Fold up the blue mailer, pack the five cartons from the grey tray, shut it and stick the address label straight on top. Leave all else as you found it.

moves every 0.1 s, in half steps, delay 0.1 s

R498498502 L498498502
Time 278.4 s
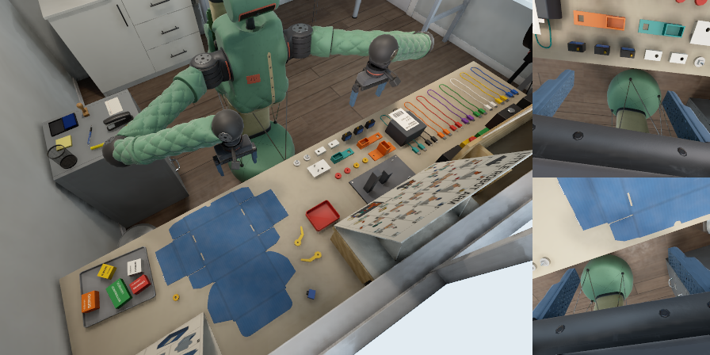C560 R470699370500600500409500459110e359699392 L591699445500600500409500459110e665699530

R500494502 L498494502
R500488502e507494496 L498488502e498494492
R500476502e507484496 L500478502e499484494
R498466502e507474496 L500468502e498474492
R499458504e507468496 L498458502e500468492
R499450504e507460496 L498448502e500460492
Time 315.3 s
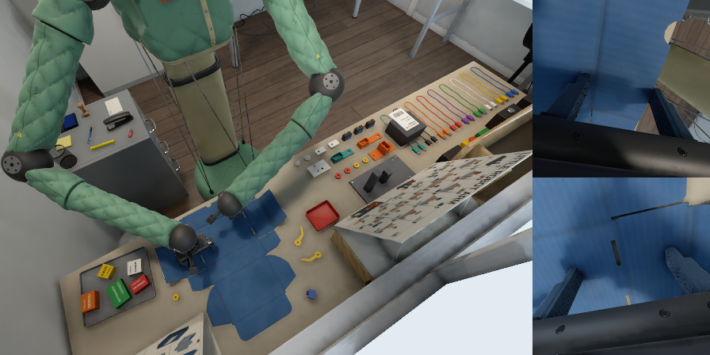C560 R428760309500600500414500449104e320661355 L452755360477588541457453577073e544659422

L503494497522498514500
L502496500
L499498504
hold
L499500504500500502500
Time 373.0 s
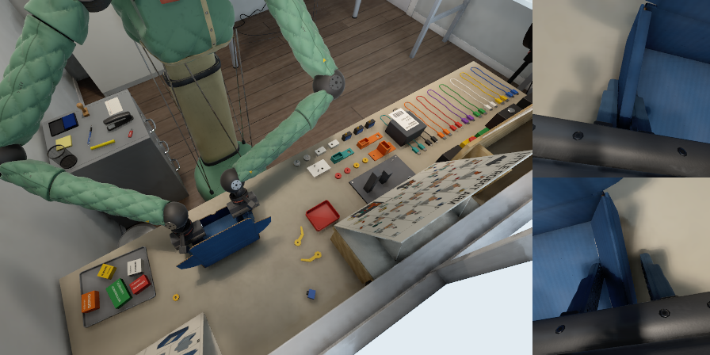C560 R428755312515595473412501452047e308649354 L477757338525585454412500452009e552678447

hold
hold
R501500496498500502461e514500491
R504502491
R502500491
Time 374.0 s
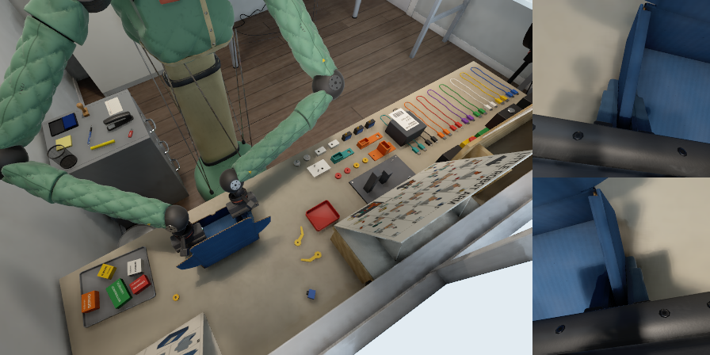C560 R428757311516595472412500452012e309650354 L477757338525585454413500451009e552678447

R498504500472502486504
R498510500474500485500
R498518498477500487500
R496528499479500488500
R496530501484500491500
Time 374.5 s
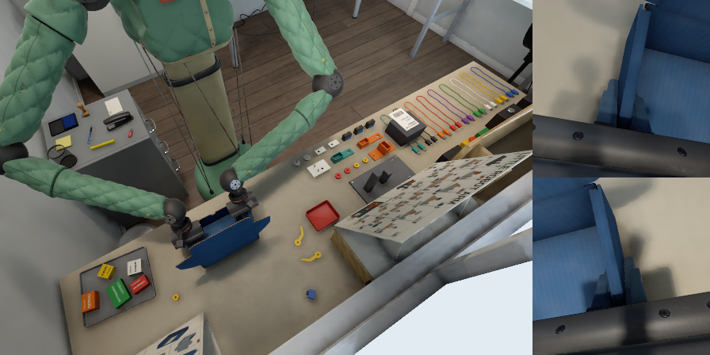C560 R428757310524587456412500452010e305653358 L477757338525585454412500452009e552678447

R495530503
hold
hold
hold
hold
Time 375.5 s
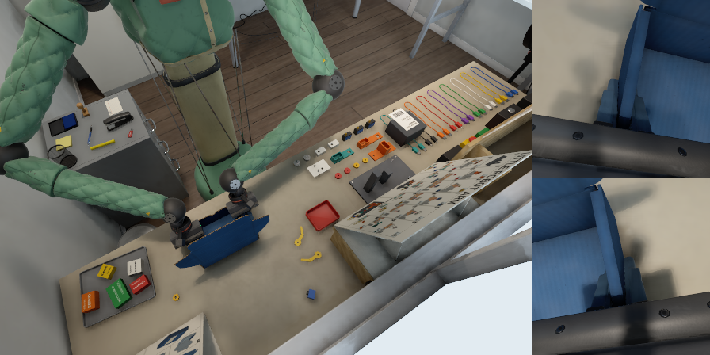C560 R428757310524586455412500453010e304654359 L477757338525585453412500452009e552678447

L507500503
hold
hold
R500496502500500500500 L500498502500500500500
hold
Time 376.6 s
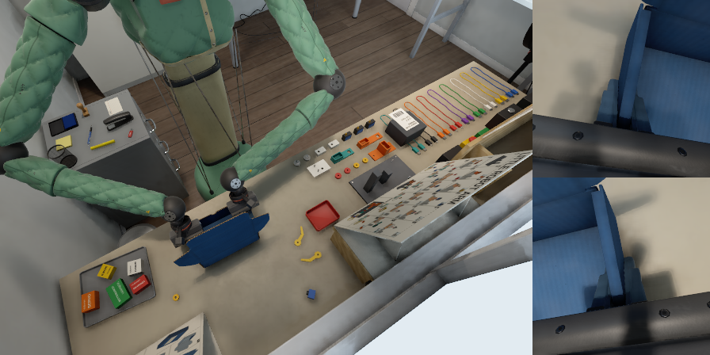C560 R428756310526584453412500453010e303654360 L477756338525584452412500453009e553677448

hold
R500498502500500500540 L500498502500500500517
R500498502500500500540
R500498502500500500540
R500496502498500500540
R500496502498500500540
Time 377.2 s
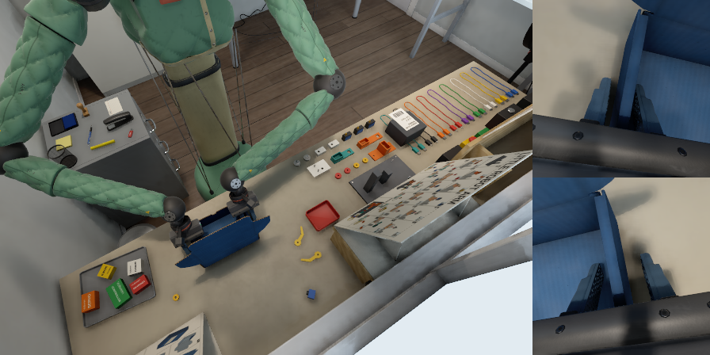C560 R428756310525585453412500453050e303653360 L477756338525584452412500453026e553677448

R501498504500500500540
R501498504500500500531
hold
R499490504 L499490504
R497458513502500502500 L496458511502498502500
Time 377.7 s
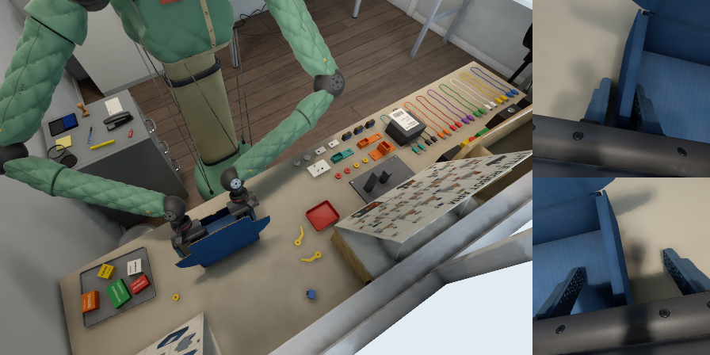C560 R428756310525584453412500453099e303654360 L477756338525584452412500453026e553677448

R493422522509500504500 L494424518509498504500e517476486
R490398527514500507500 L493402522516500509500e524464480
R485400524516502509500 L493398524518502508500e525462482
R471418507516512507500 L503408532514510509500e536462496
R450442487515526505500 L516420542512518509500e553458515
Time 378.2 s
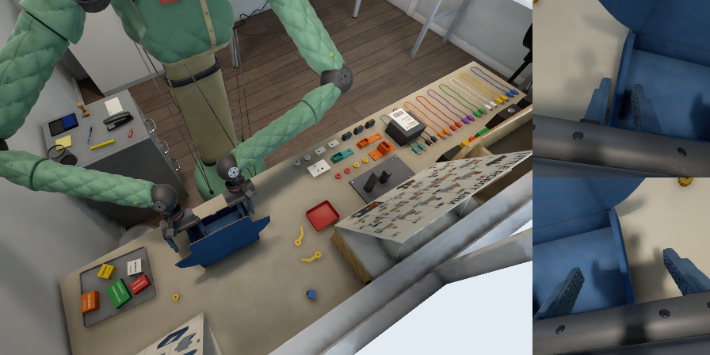C560 R425736315521590461411500454099e298643358 L475735342521590461411500454026e558671446

R422470462513546503500 L534442552509526510500e566458536
R404490448511560502500 L543456556504532509500e571458550
R390504439510568500500 L549466561504536509500e575456559
R392506438510568500500 L546466557504538509500e571454558
R391504437510568500500 L546466557502538510500e567450561
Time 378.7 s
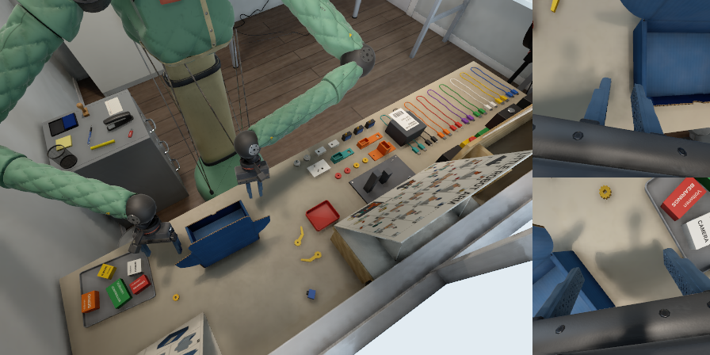C560 R403731303503594466400503499099e290634359 L484722355503593463403494478026e576660457

R392504438508568500500 L548466559502536510500e566448563
R394504440508564500500 L548464559502536510500e561444562
R399510445508562500500 L545468555504534509500
R405514444506556501500 L531478536502522508500
R416524447504548501500 L512490516501508504500
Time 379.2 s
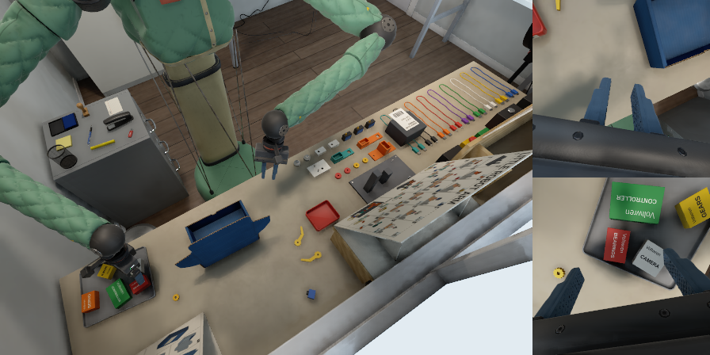C560 R376734287486596477416501555099e285630362 L496714369485593467401487509026e593647474

R424532447500540500500e517516492
R434536453500534500500
R463520474498520500500
R488504492
R501494504
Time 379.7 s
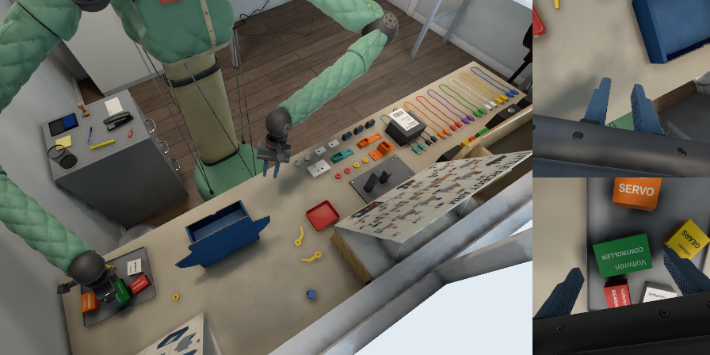C560 R360742276481597484435500576099e286632362 L496714370483593467402486510026e594645477

hold
hold
hold
R500524500
R500548500
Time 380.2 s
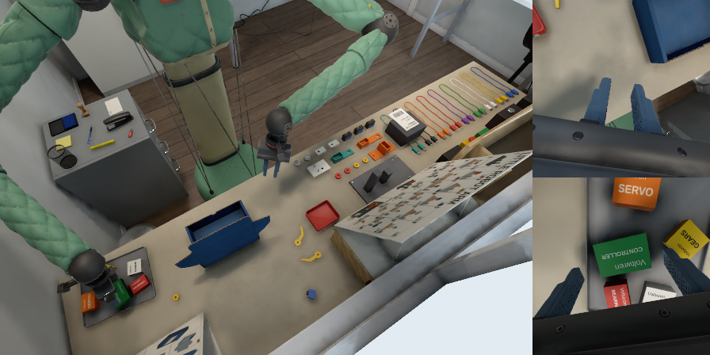C560 R360741276480597483435500576099e286632362 L497714370483593467402486510026e594645477

R500556502
R498542500 L500498502
R500536502
R500530502
R498514502
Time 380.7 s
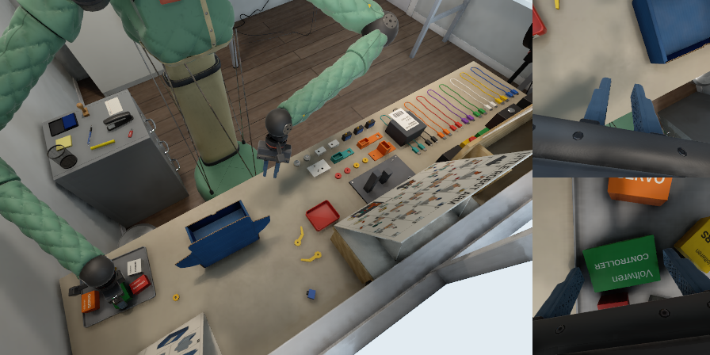C560 R360755275480597483435500576099e290639362 L496714370483593467402486510026e594645477

hold
hold
R501496504
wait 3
R500494502
hold
hold
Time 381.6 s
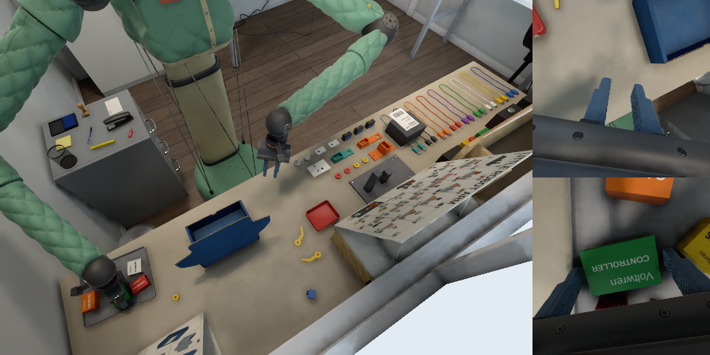C560 R360756275480597483435500576099e291640362 L497714370483593467402486510026e594645477

hold
R501496504500500500460
R501496504500500500460
R500496502500500500460
R500496502500500500460
R500496502500500500490
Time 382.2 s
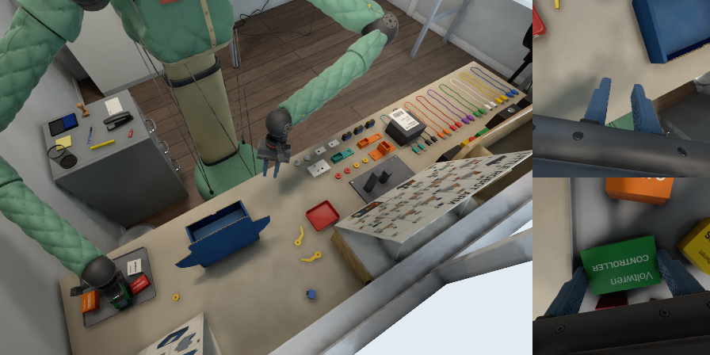C560 R360756275480597483435500576083e291640362 L496714370483593467402486510026e594645477

R501496504500500500490
R501480504500500500490
R501450504e498484492
R512420508500492500500e490468492
R531408520500480500500e488466492
R552414529500464500500e492472494
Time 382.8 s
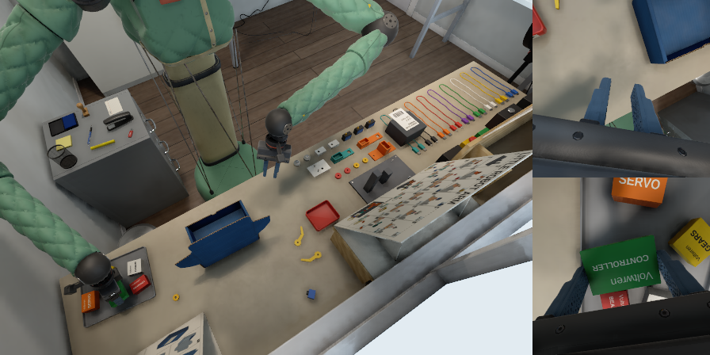C560 R362745276481597482432500573083e288635362 L496714370483593467402486510026e594645477

R564432537500448500500
R568452536500438500500
R563474535500434500500
R561486535500432500500
R566492538500432500500
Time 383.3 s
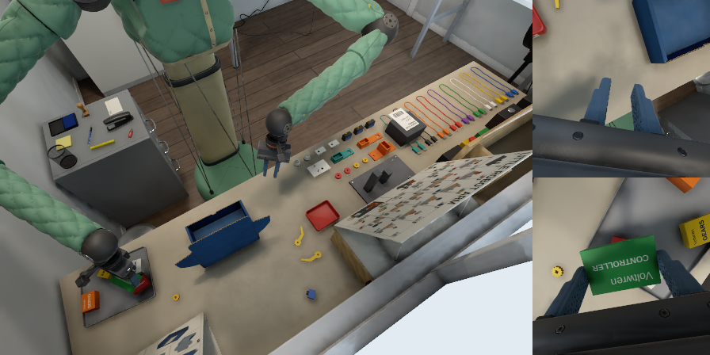C560 R376733284490597476407500537083e285628362 L497714370483593467402486510026e594645477

R581494551500436500500
R603494567500442500500e534526480
R620494577500452500500e547536473
R627494582500464500500e557548473
R631498587502472500500e568558472
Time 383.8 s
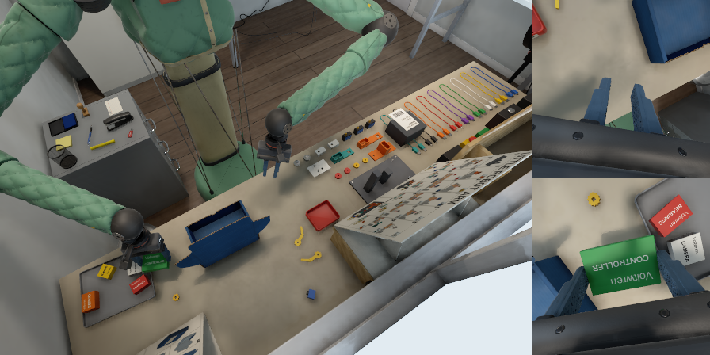C560 R402732300505597474402500481083e289631359 L497714370483593467402486510026e594645477

R631496587502476500500e574560473
R629496588500476500500e582562471
R626496586500476500500e586560472
R623498581500478498500e591558475
R617500574500480498500e594556479
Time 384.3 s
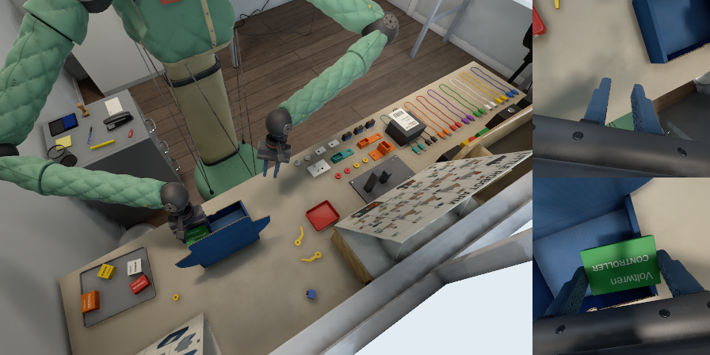C560 R435732321510597477409500460083e306645353 L497714370483593467402486510026e594646476

R607508564500486500500e594556483
R592514551e590554488
R568514536e570540492
R533506517
hold
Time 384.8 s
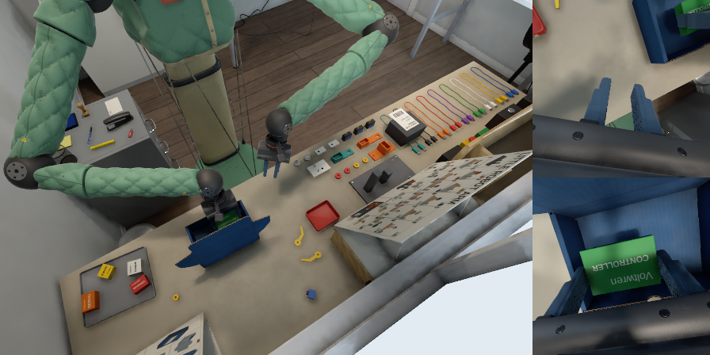C560 R458735334512597478412500453083e327658349 L497714370483593467402486510026e594645476

hold
hold
R498498502
hold
R500500502
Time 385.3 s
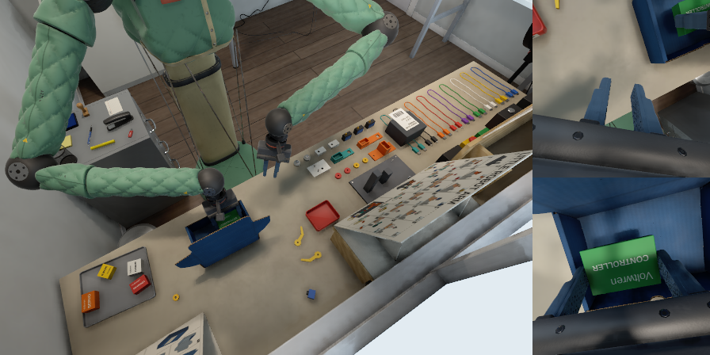C560 R458735334512597478412500453083e328658349 L496714370483593467402486510026e594645476

hold
R498498502
hold
hold
R511520483
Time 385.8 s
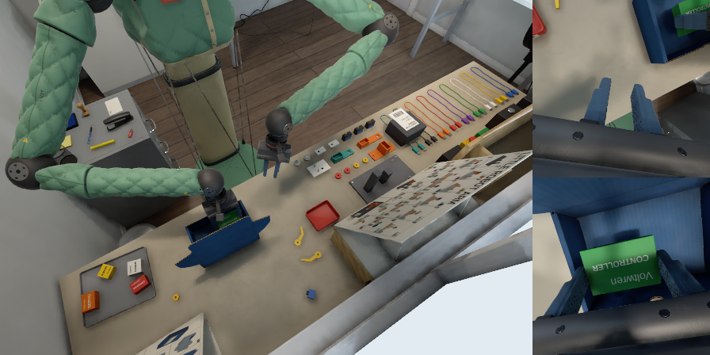C560 R458735334512597478412500453083e327658349 L497714370483593467402486510026e594645476

R521542465
R523556458
R520556463
R511556477
R506552490
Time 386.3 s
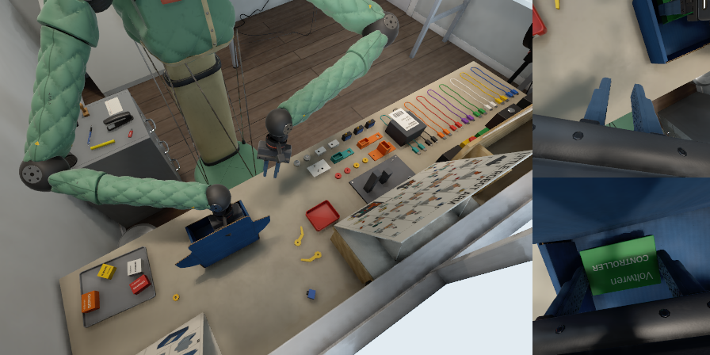C560 R462746326512597478412500453083e333663350 L497714370483593467402486510026e594645476

R500540500e521516503
R500526502
R500512502
R500502502500502500500
hold
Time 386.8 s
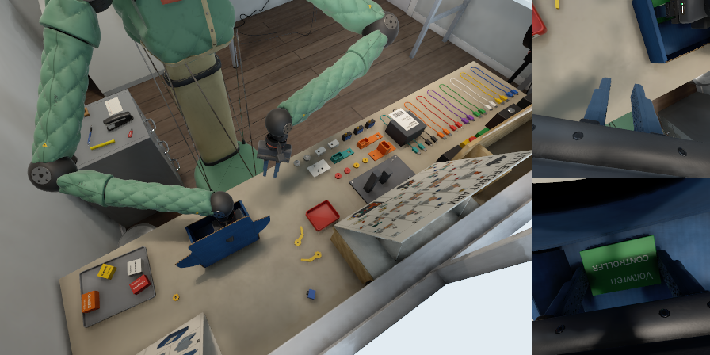C560 R463756324512597477412500453083e336666351 L497714370483593467402486510026e594645476

R500498502
R500498502500500500514
R500498502500500500507
hold
hold
R498492502
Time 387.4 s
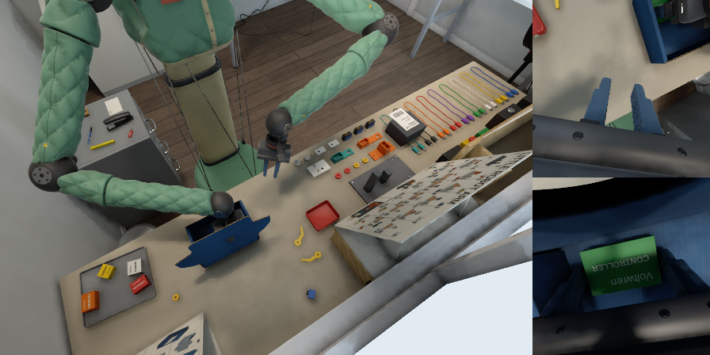C560 R463756324512597477412500453090e336666351 L497714370483593467402486510026e594645476

R499466504
R497436507
R487416523
R474408541e471466488
R454416539
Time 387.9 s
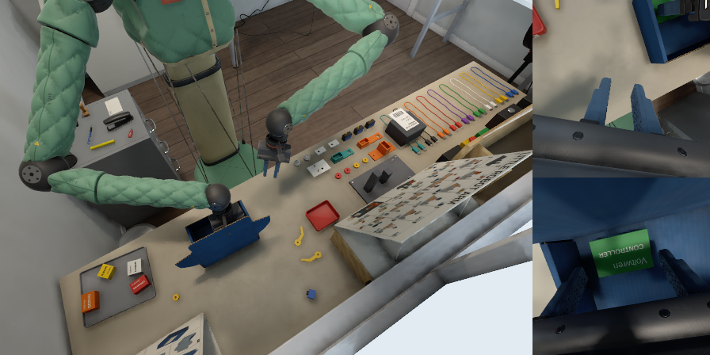C560 R461743327512597477411500453090e333663350 L497714370483593467402486510026e594645476

R435426523500498500500
R408456484
R390486447500498500500e418442508
R376500424500498502500
R378500423
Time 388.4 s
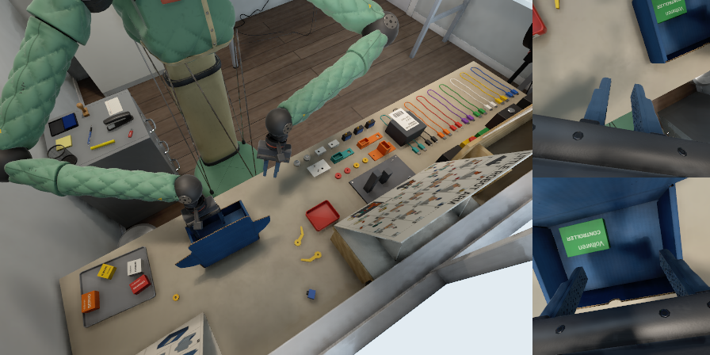C560 R443731326513597477412500452090e314650351 L497714370483593467402486510026e594645476

R376500424500498500500
R379498427500496500500
R376498426e439444520
R378496425500498500500e447444518
R378498425500496500500e453450519
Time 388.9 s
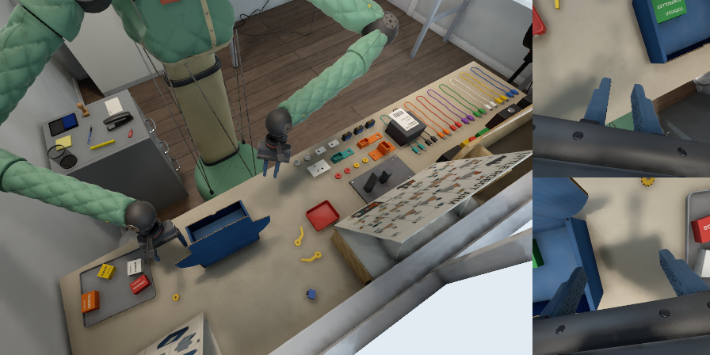C560 R408732304513597478413500450090e293634357 L496714370483593467402486510026e594645476

R383502428498494500500e463460517
R402516440498486500500
R431530458500480500500
R442538462500484500500
R446536459500490500500
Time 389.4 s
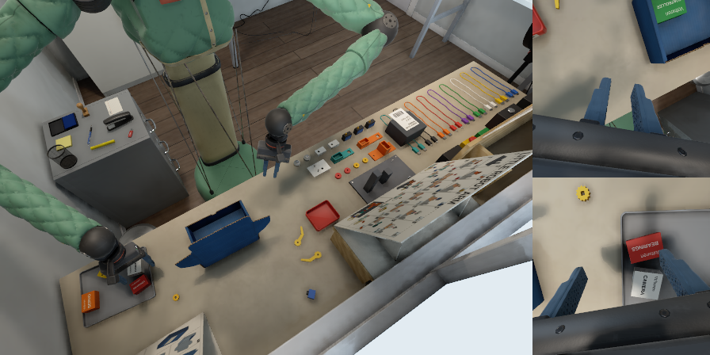C560 R383737288516597480420500441090e282623362 L496714370483593467402486510026e594645477

R466520475
R486506493
hold
hold
hold
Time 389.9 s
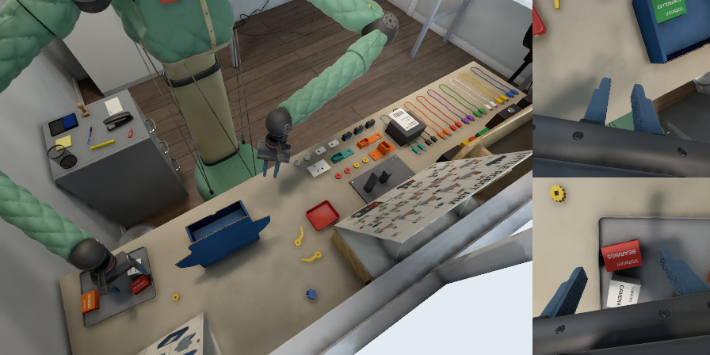C560 R377741283516597480421501438090e282624362 L496714370483593467402486510026e594645477

hold
R503496503
R503494503
hold
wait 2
R500496502498500500482
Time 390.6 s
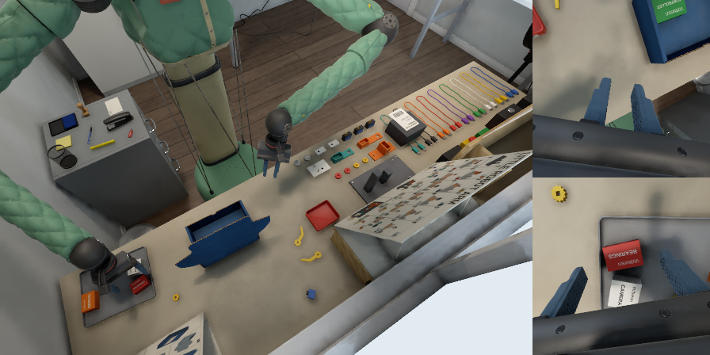C560 R378741283516597480421500438090e282624362 L496714370483593467402486510026e594645477

hold
hold
hold
R501510504
R502534502
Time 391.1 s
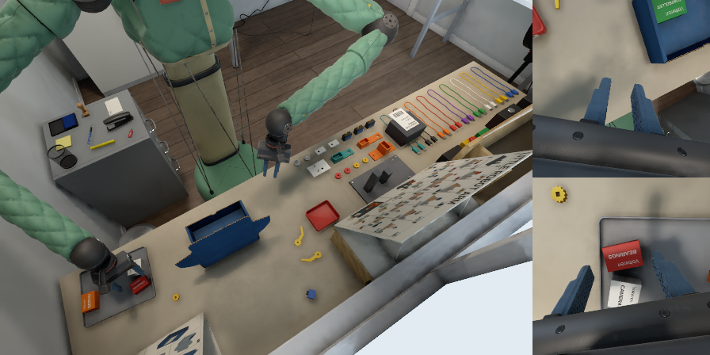C560 R378741283516597479421500438072e282624362 L497714370483593467402486510026e594645477

R502552502
R504550501
R500540500
R502534502
R500522502
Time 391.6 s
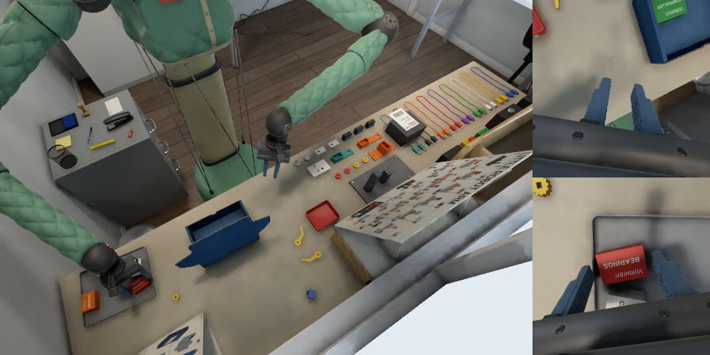C560 R378753283516597480421500438072e286630361 L497714370483593467402486510026e594645476

R501508504
hold
hold
hold
R500496502500500500460
R500496502500500500460
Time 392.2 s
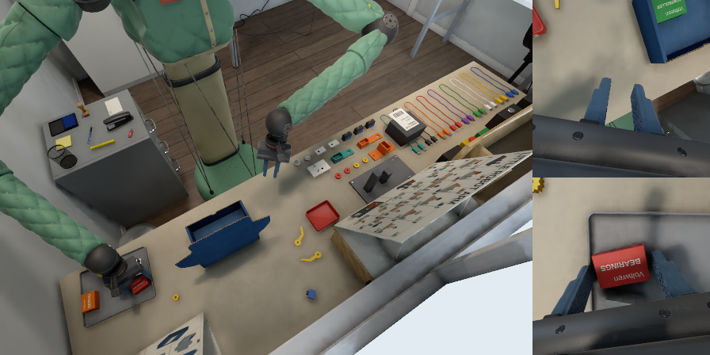C560 R378756283516597480421500438072e287632361 L496714370483593467402486510026e594645477

R500496502500500500460
R500496502500500500490
R500478502500500500490
R503446503500500500490
R511418512e490466494
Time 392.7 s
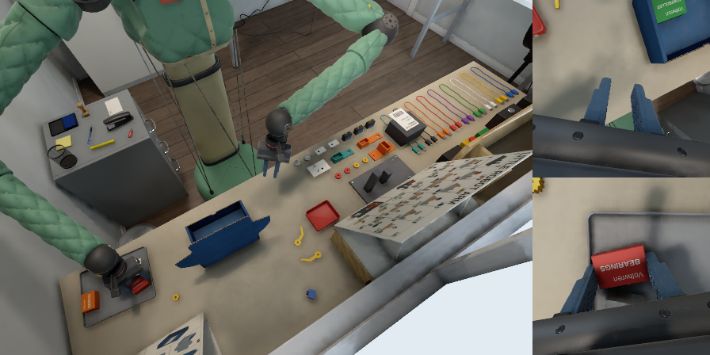C560 R378755283516597480421500438058e287632361 L496714370483593467402486510026e594645477

R529406528500502500500
R551412546500510500500
R571426560500520500500 L501498504
R592452571500522500500
R613476581500516500500
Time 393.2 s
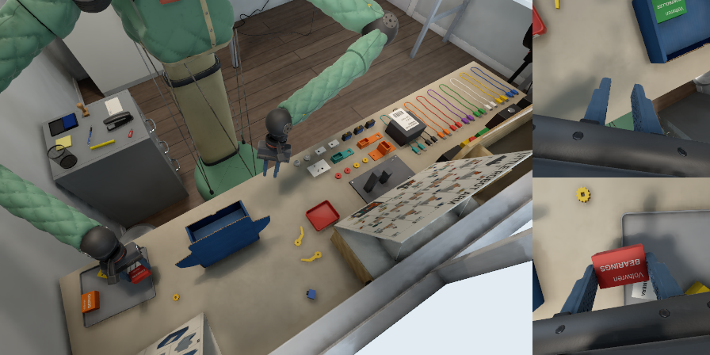C560 R388735291515597478417500444058e283624361 L497714370483593467402486510026e594645477

R624492587500508500500e561558470
R628496592500504500500e571562468
R622496587500504500500e577566470
R620500584e582570473
R606508570500502500500e583566475
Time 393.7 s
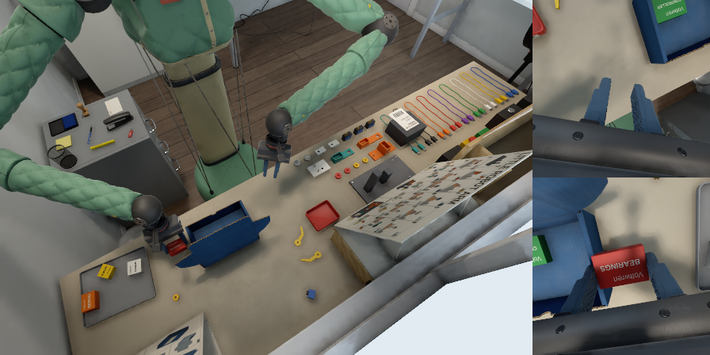C560 R418732312512597477412500452058e296637356 L497714370483593467402486510026e594645476

R596516554
R567514534
R533506517
hold
hold
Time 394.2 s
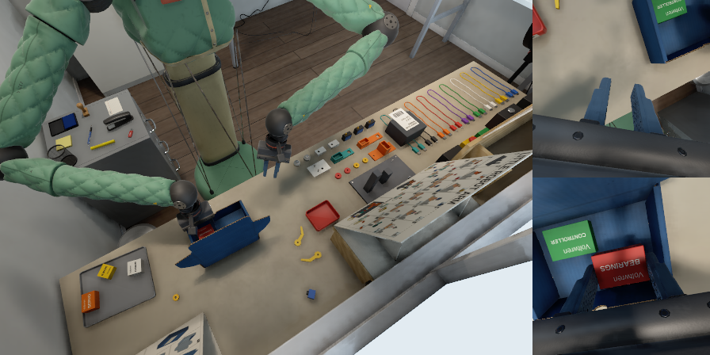C560 R438735324512597477412500453058e311649352 L497714370483593467402486510026e594645476

hold
hold
R512518481
R520542463
R523554458
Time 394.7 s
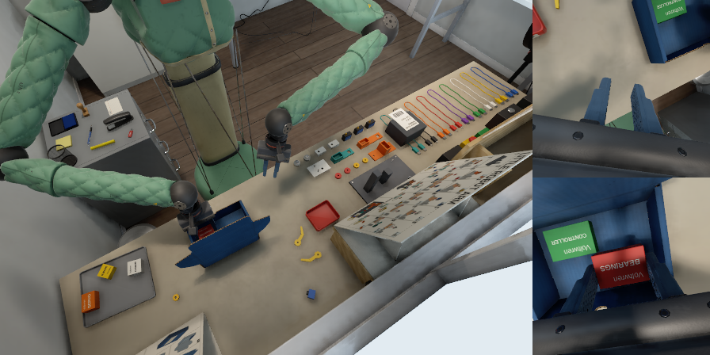C560 R439737322512597477412500453058e312650352 L496714370483593467402486510026e594645476

R520556461
R513554475
R506552490e533524499
R502540500
R500526502
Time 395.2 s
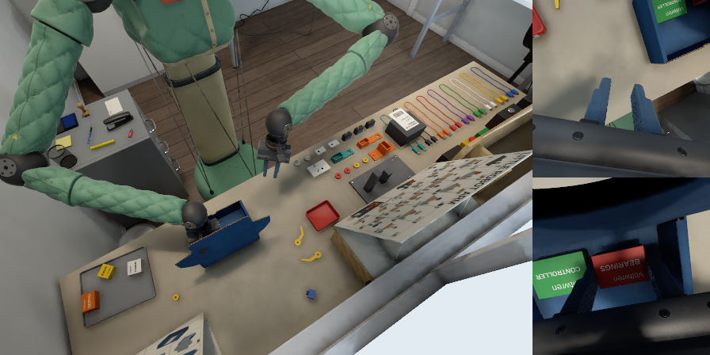C560 R444752314512597477412500453058e320657352 L497714370483593467402486510026e594645476

R501512504
hold
hold
hold
R500496502500500500514
R500496502500500500506
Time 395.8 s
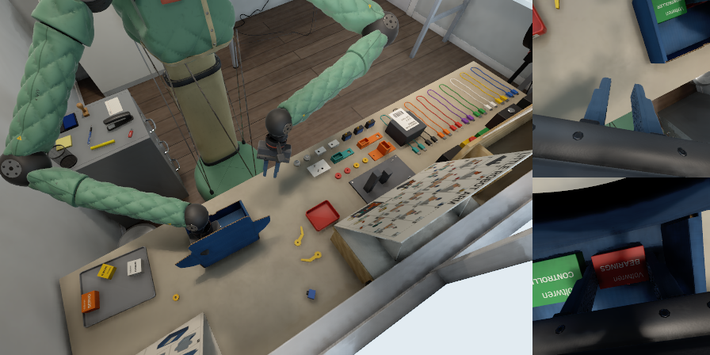C560 R444756314512597477412500453058e321658352 L497714370483593467402486510026e594645476

hold
hold
R499480504
R499450504
R493422516
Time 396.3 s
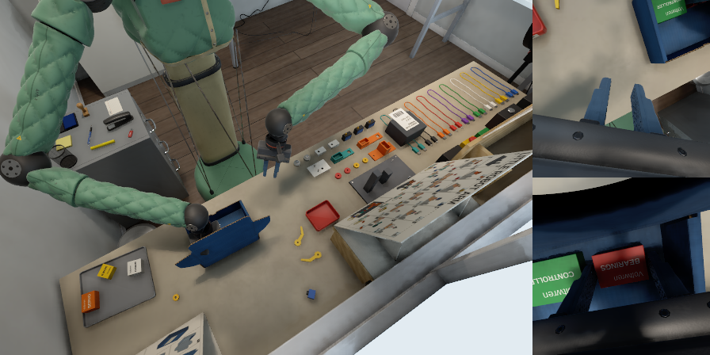C560 R444755314512597477412500453064e321658352 L496714370483593467402486510026e594645476

R482406539
R459408546500502500500e452456499
R435420537500504500500e440448506
R408446509500506500500e427444514
R380476478500510500500e419440524
